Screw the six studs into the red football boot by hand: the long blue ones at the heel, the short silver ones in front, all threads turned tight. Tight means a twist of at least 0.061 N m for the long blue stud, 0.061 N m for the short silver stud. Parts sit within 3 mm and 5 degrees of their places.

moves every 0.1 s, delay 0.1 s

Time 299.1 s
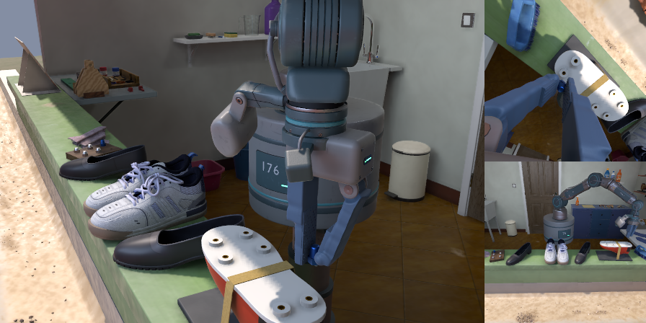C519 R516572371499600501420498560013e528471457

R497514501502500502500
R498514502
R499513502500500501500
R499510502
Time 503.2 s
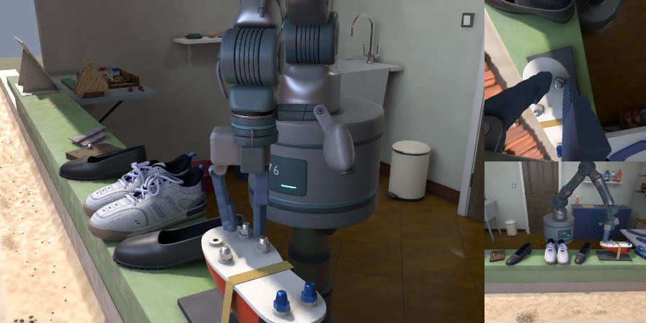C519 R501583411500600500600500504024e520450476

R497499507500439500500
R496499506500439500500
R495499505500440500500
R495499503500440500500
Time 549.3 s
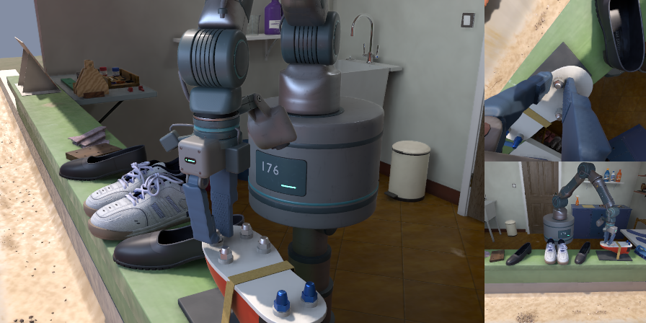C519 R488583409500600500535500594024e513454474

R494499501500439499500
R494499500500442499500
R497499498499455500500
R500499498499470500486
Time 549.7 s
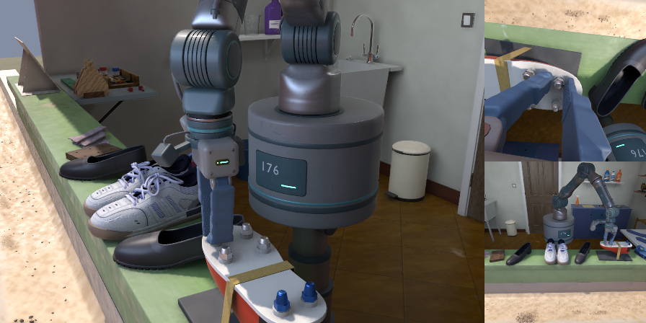C519 R486583409501600500460500592024e512455474

R501500499500485500500
hold
hold
R499500501499501500496
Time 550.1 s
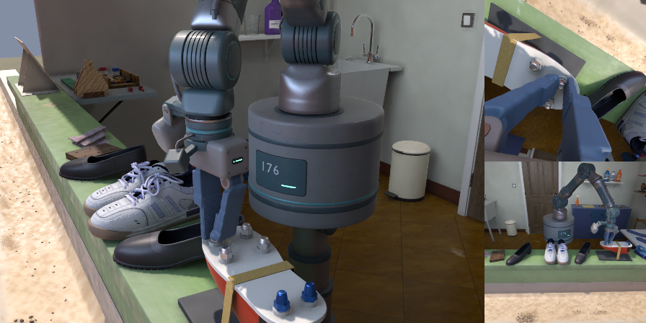C519 R486583408500600500436500577012e512455473

hold
hold
hold
hold
R500500502500512500500
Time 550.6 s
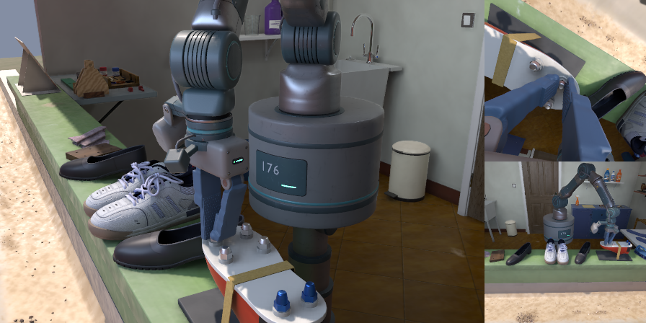C519 R486583408500600500436500577012e512455473

R501500502500526500500
R502500503499542501500
R503500503499554501500
R503500502500559500500
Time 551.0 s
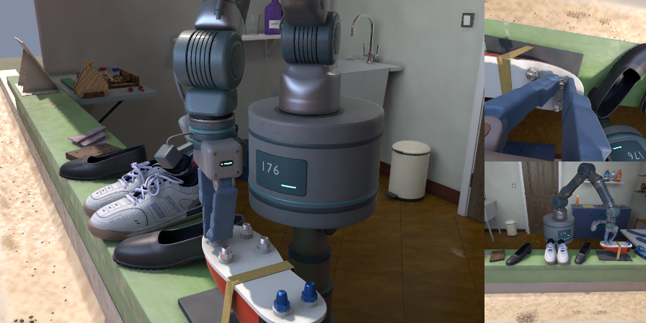C519 R487583408499600500486500599012e513455474

R503500502500560500500
R503500502499560500500
R503500501499561500500
R502500501500561500500
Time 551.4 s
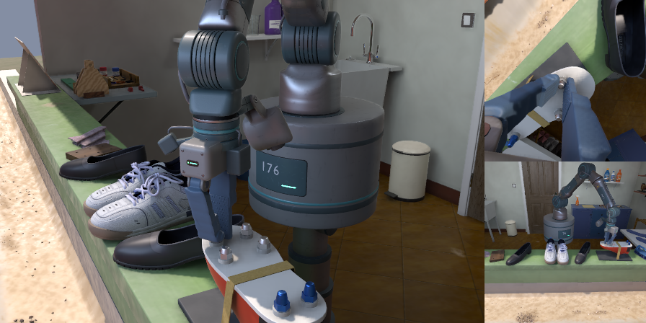C519 R488583407500600500567500575012e513455473

R502500501500561500500
R501500501500560501500
R501500501500560501500
R500500501500560501500
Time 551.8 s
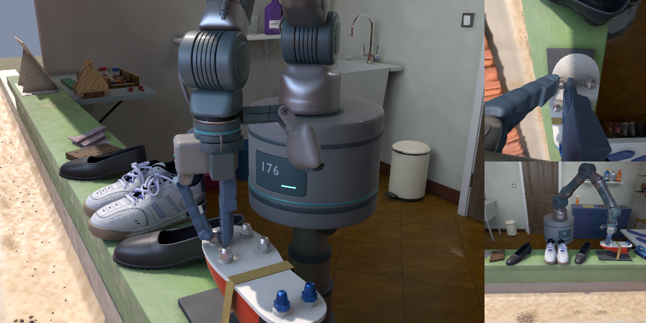C519 R489583405500600500600500508012e513455473

R500500501501561500500
R499500501501561500500
R499500502501561501500
R499500502501560501500
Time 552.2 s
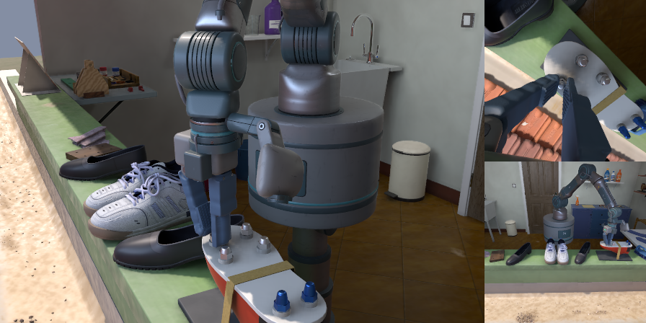C519 R488583404501600499570499429012e513456472

R499500503501560501500
R499500503501561501500
R499500504501561501500
R499500504501560500500
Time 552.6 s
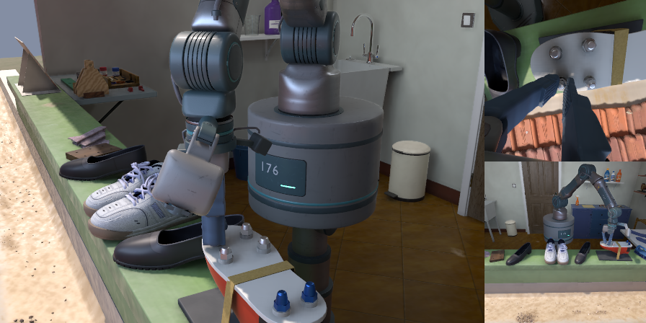C519 R486583404500600499490499400012e512456472

R499500504501560500500
R500500505501561500500
R500500505501559500500
R501500504501548500500
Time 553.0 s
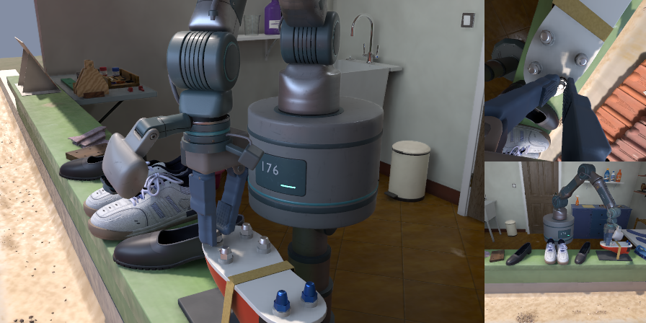C519 R485583405500600499412499452012e512456473

R501500503501535500512
R502500502501520500500
hold
hold
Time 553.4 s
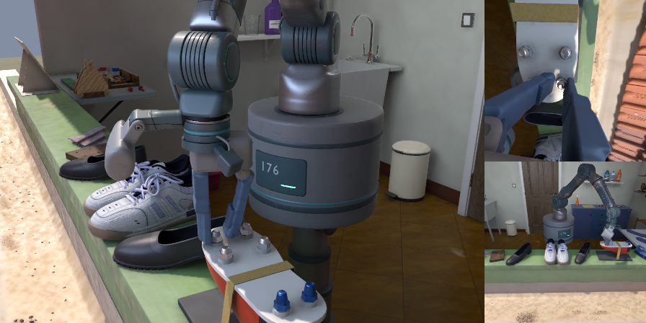C519 R485583406499600499401499483024e512456473

R502500501500499499500
R500499500500492499500
R499498499500482499500
R500498497500464500500
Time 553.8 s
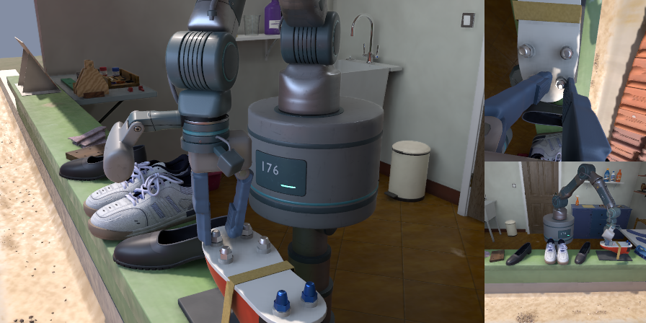C519 R485583406500600500403500475024e511456473

R502498497500448500500
R504498497500441499500
R505498498500439499500
R505498499499439499500
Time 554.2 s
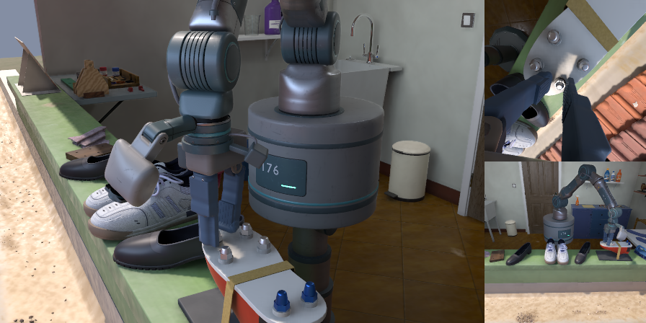C519 R486583404500600501456501410024e512457471

R506498501499439499500
R506498502499439499500
R505499503499439500500
R504499504500440500500
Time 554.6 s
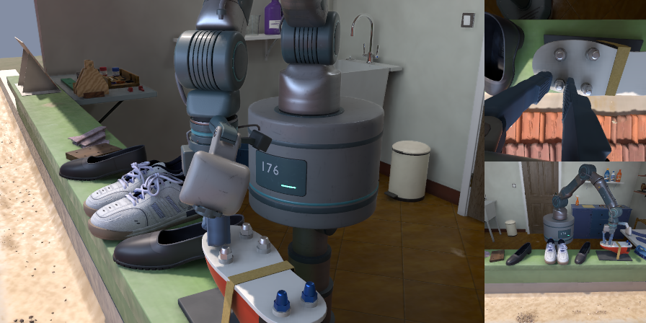C519 R488583403500600500532500405024e513457472

R504499505500440499500
R504498506500439499500
R502498507500439499500
R501498508500439499500
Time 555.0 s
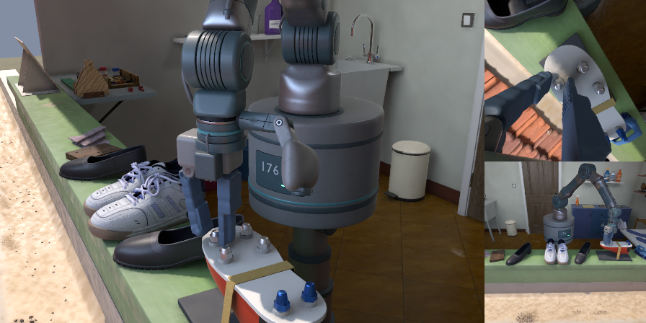C519 R490583405500600500594500466024e514455472

R499499508500439499500
R498499507500439499500
R497499506500440500500
R496499506500440500500
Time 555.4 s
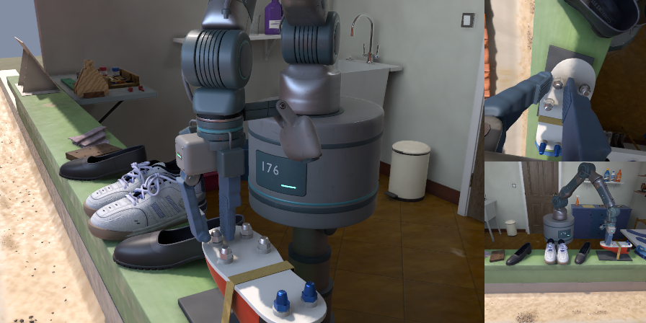C519 R489583408500600500586500552024e514454474

R496498505500439500500
R495498504500439499500
R494499503500439499500
R494499501500439500500
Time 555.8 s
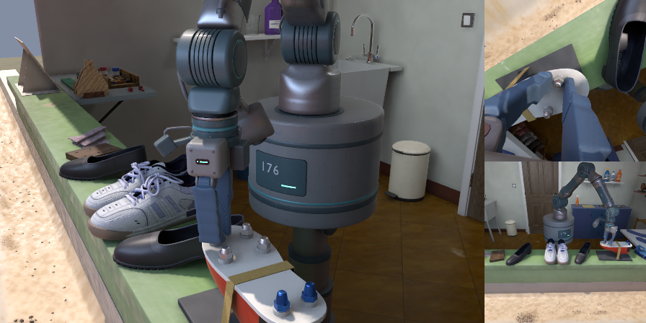C519 R487583409501600500514500599024e513454474

R495499500500442500500
R497499499500455500500
R499499498500470500485
R500500498499485500500
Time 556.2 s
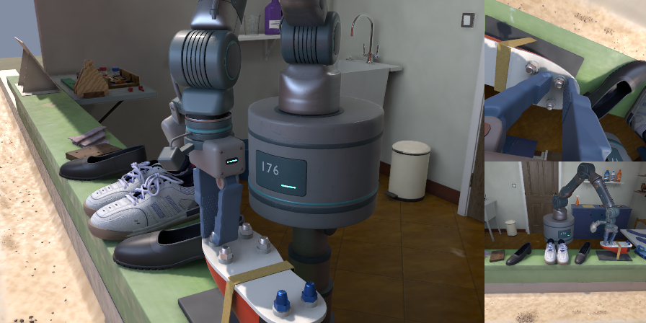C519 R486583408500600500443500582024e512455474

hold
hold
R500500501
hold
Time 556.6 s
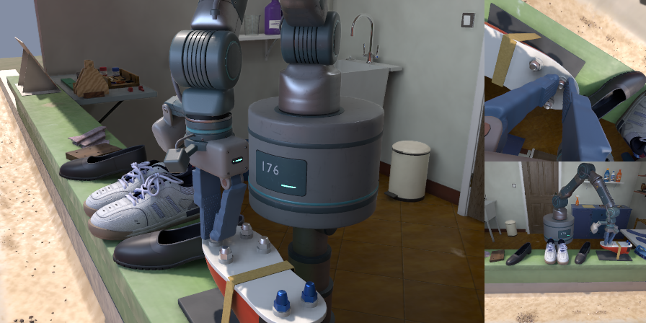C519 R486583408500600500436500577013e512455474

R500500501500500500496
hold
hold
R501500502499512500500
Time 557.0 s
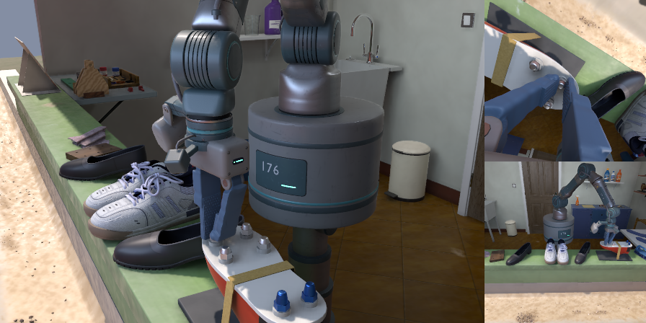C519 R486583408500600501436499577012e512455473

R502500502499525500500
R502500503499539500500
R503500503500549500500
R503500502500555500500
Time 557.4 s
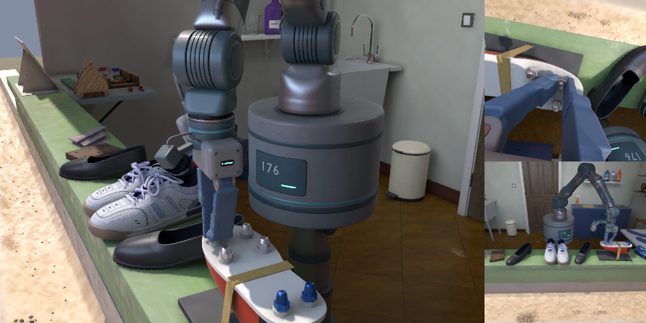C519 R487583408500600500472500596012e512455474

R503500502500556500500
R503500502499556501500
R503500501500556501500
R502500501500556500500
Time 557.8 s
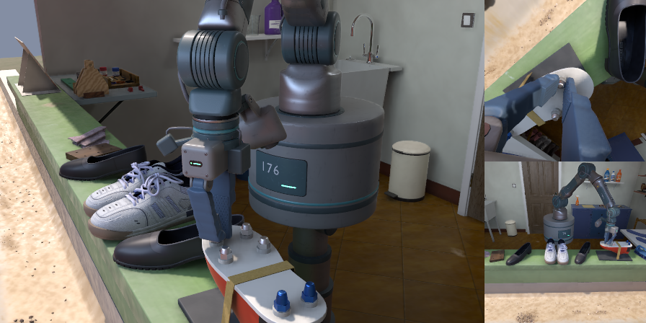C519 R488583407500600500550500587012e513455474

R502500501500556500500
R501500501500556501500
R501500501500556501500
R500500501500556501500
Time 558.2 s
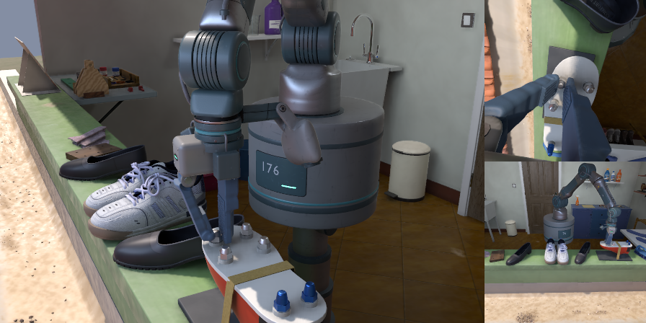C519 R489583406500600500597500524012e513455473

R500500501500556501500
R500500501500556501500
R499500502500556501500
R499500502500556501500
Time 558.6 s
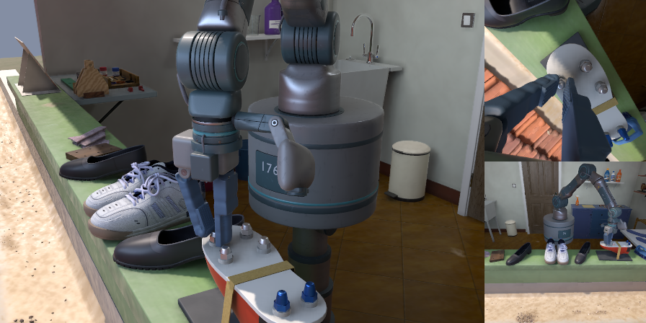C519 R488583404500600500585499447012e513456472

R499500503501556501500
R499500503501556500500
R499500504501555500500
R499500504501549500500
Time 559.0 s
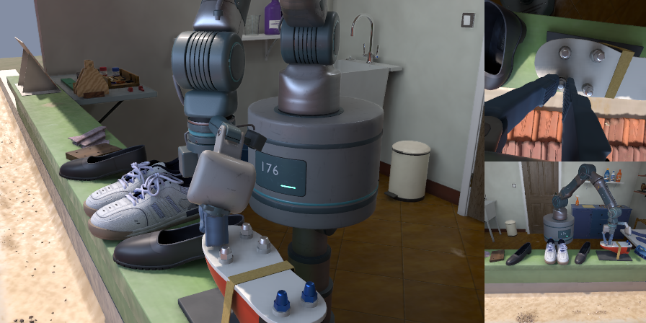C519 R487583404500600499521499402012e513456472

R500500504502541500500
R501500504502532500500
R501500504501525500500
R502500504501519500500
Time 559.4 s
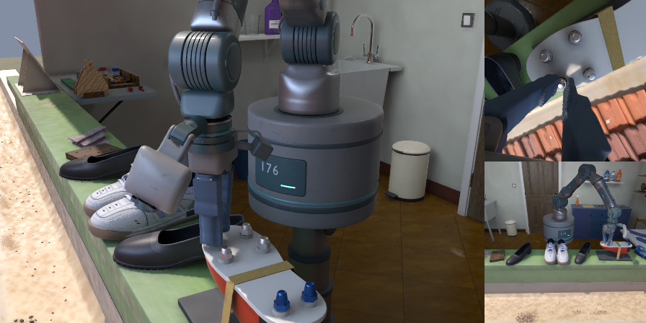C519 R486583404500600499463499407012e512456472

R502500503501514500500
R503500503501508500500
R503500503
hold
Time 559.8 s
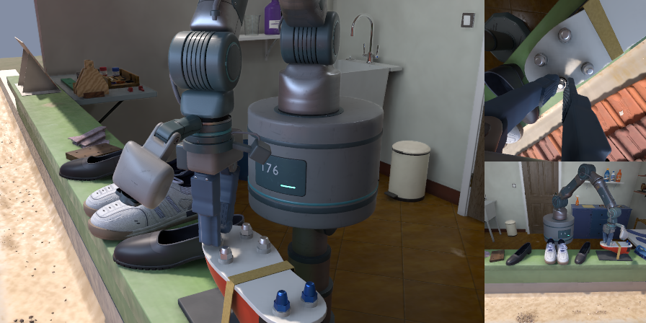C519 R485583404499600499452499412012e512456472

hold
R502500503501510499500
R502500503501518499500
R502500503501519500500
R502500504501515500500
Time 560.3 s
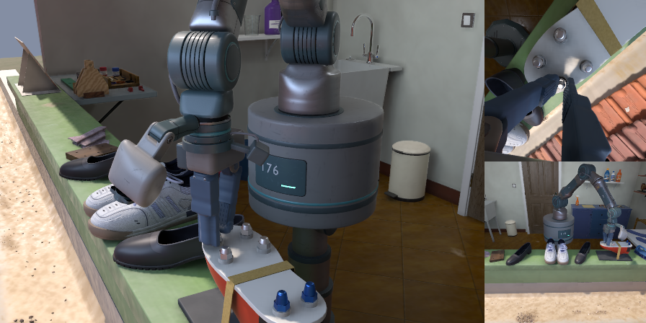C519 R485583404500600499442499418013e512456472

R502500504501509500500
hold
hold
R500499502500500500500
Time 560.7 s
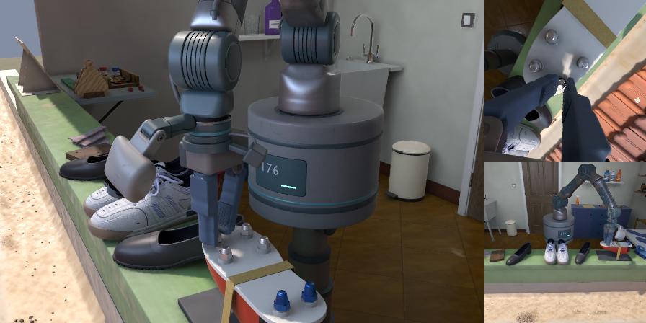C519 R485583404499600498433498426012e512456473

hold
hold
hold
R500499501500500500500
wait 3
R500499502500500500511
hold
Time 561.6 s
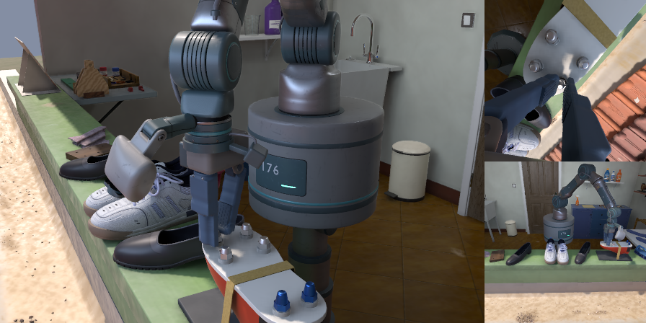C519 R485583404499600498433498426012e512456472

hold
R500499502
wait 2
R500497502501501499500
R501495502502502499500
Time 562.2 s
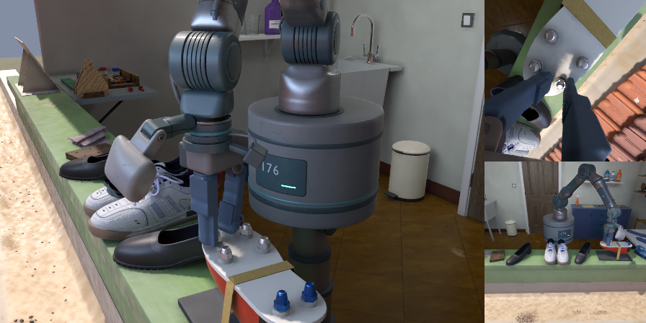C519 R485583404499600498433498426024e512456473

R501490502
R501483502
R501473503
R501467504500500500531
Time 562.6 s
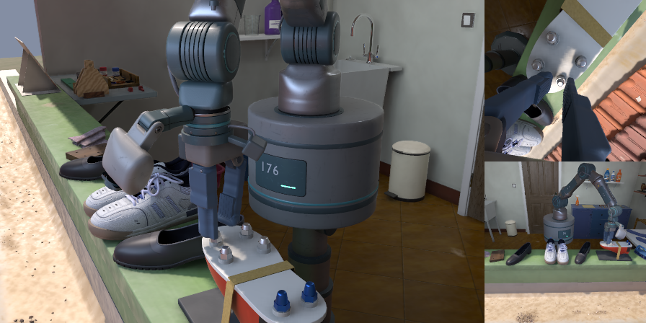C519 R486577405500600500432500427024e513453475

R502461508
R504458514
R505462517
R505472517
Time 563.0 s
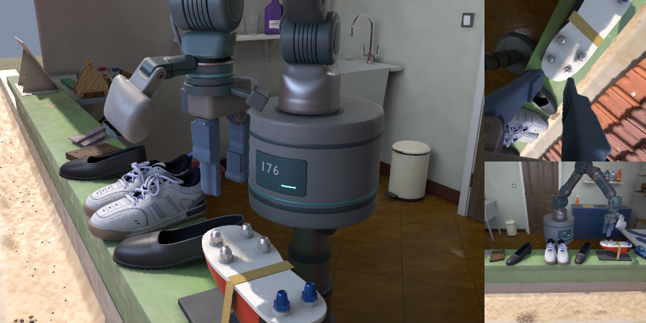C519 R487562408500600500432500427050e515447481

R504481514
R503487510
R502492507
R502495505
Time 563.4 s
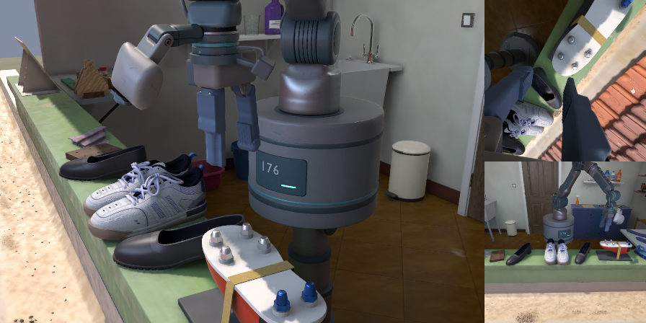C519 R489555413500600500432500427055e518441489

hold
hold
hold
hold
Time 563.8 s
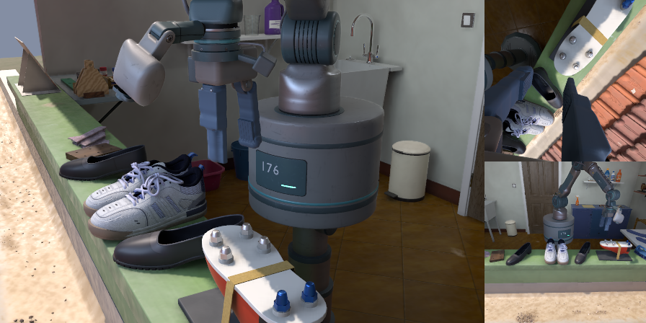C519 R489555414500600500432500427055e518440489

hold
hold
hold
hold
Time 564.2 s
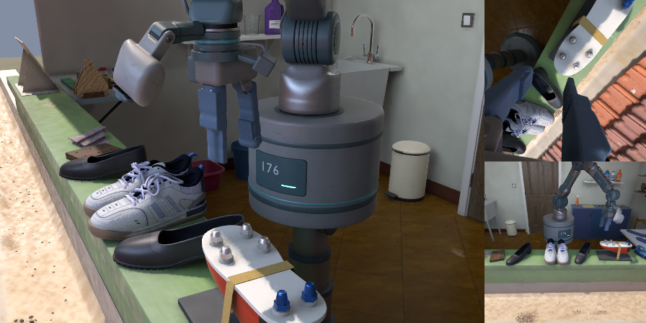C519 R489555414500600500432500427055e518440489

hold
hold
hold
hold
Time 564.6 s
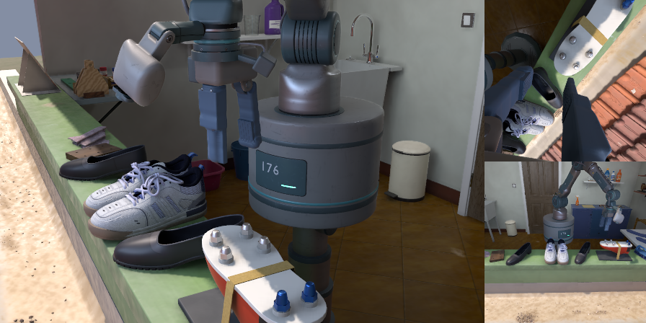C519 R489555414500600500432500427055e518440489

done
